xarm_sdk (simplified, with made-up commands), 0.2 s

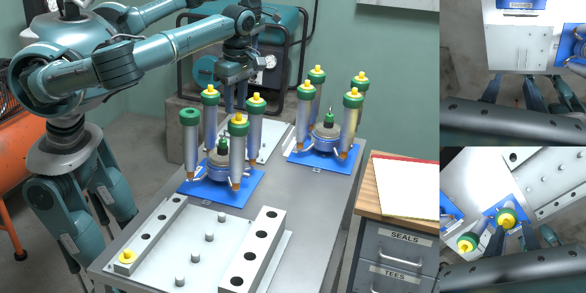R 500 -146 288, 1 1 -100, -53 -85 -1, 34. L 479 271 272, 1 -1 -100, -40 -92 1, 42. Base. Camera 650 -1209 783, -15 86 -49, 98 18 2
right.set_servo_cartesian([500.5, -146.1, 287.8, -179.4, -0.1, -32.0])
right.set_gripper_position(265)
left.set_servo_cartesian([478.8, 271.2, 271.8, 179.7, -0.6, -23.7])
left.set_gripper_position(328)
base.move(0.0, 0.0, 0.0)

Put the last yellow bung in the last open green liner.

right.set_servo_cartesian([476.6, -185.9, 279.8, -179.4, 0.0, -32.1])
left.set_servo_cartesian([478.6, 270.7, 272.1, 179.7, -0.6, -23.7])
